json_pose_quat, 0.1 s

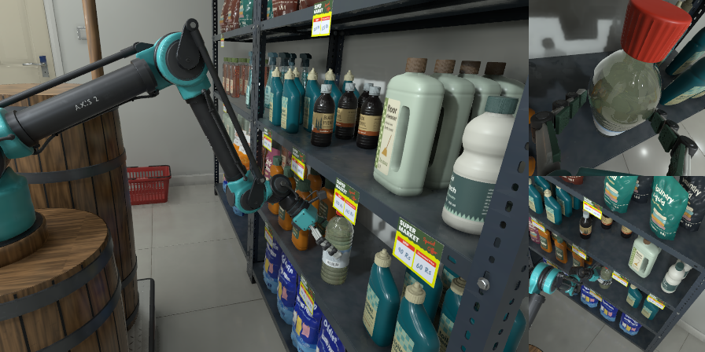R 182 802 605, 39 68 -62, 87 -50 0, 104. Camera 937 311 1130, -89 29 -34, 29 95 4
{"arm": {"position": [0.182, 0.802, 0.605], "rotation": [0.218, -0.778, -0.452, -0.379], "gripper": 0.104}}

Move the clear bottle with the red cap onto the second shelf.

{"arm": {"position": [0.175, 0.790, 0.608]}}
